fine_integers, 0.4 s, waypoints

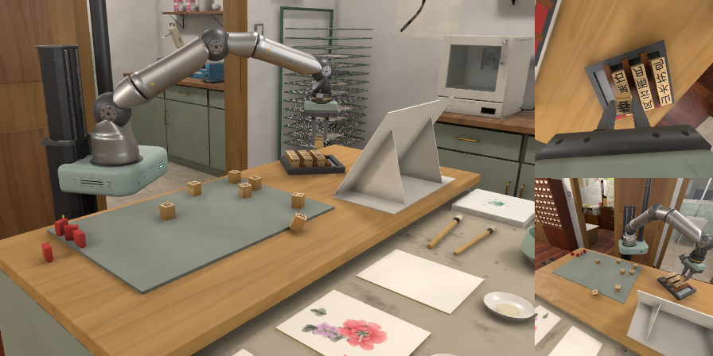R 664 254 109, -1 -1 -100, -99 -13 1, 27. Base. Camera 835 -1341 468, -21 93 -30, 98 22 1
66423,25364,10883,23581,-20611,17,2690,0,0,0

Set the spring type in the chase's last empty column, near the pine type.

68898,30490,9731,25773,-17995,20,1691,-11,-23,-1
